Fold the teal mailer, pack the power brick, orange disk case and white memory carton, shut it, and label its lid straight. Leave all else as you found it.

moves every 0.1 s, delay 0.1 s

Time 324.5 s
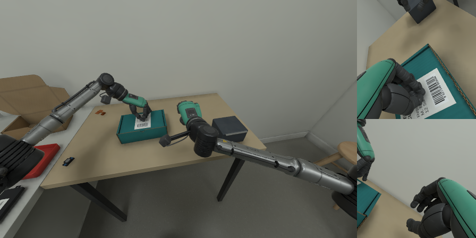C539 R502574350485574566485433572020t515529624i521564626m504564625r488565621l472567609e592563268 L452589365500600501402500480000t514459623i522450625m504451625r488449622l472410609e400555287 E510529

L501490492
R499500500500501500500 L503492485
L504498482
L503504483
L502509489i499502499
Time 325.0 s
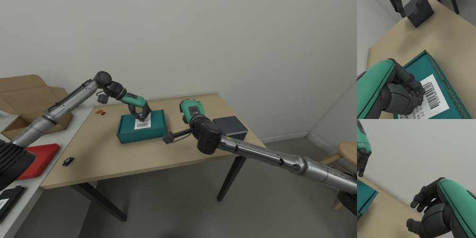C539 R503573350486574565485433573020t515529624i521564626m504564625r488565621l472567609e592562268 L453586360500600501402500480000t514458623i522450626m504450625r488449622l472410609e397554284 E510529

L501510496
hold
hold
L500496500
L500490500
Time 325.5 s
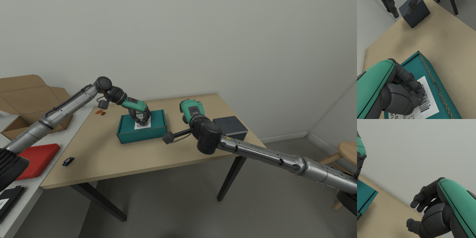C539 R503574350486574565485433573020t515529624i521564626m504564625r488565621l472567609e592562268 L453589357500600501402500480000t514458623i521450625m504450625r488449622l472410609e395555282 E510529

L500484500
L500483500
L500489500
hold
hold
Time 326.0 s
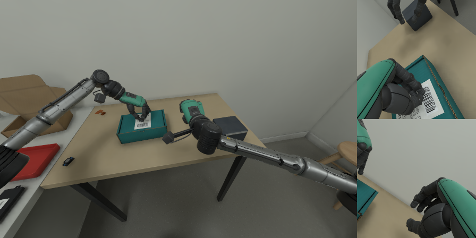C539 R503574350486574565485433573020t515529624i521564626m504564625r488565621l472567609e592562268 L453583358500600501402500480000t514458623i521450625m504450625r488449622l472410609e395554283 E510529

Li500501500
Rt500497500i500503500m500503500r500503500l500503500 L499498499
Rt500492500i500508500m500509500r500509500l500509500 L493490497t501505501i501494501m499493501r499493501
Rt500487500i500514500m500514500r500512500l500513500 L485480495t501518502i501479503m499483501r498481501l501505501
Rt501488500i500512500m500512500r500512500l500511500 L474475492t501527501i500472501m500474500r498474500l500506501
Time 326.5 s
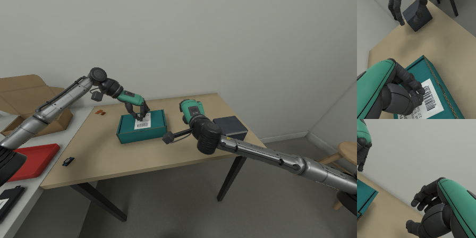C539 R503574350486574565485433573030t514524625i521569626m504570625r487570621l472572609e592562267 L451580357500600501402500480000t514460624i522447626m504447626r487446622l472410609e394553282 E510529

Rl500507500 L464476489t500523500i499481500m500480500r500479499l500507500e483485486
L456482489t500513499i499488497m500486499r500489499l501505500
L452489490i499496498r501495499l501502499
L451494490
L452495490
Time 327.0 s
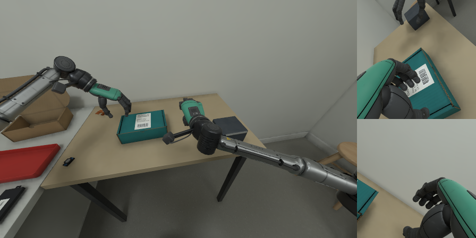C539 R503574350486574565485433573049t515515624i521579626m504579625r487580621l472582610e592563268 L430571352500600501402500480049t514486624i521421625m504421625r487421622l473419609e386547275 E510529

L452494490
L453494490
L461495491
L472497494
L486498497
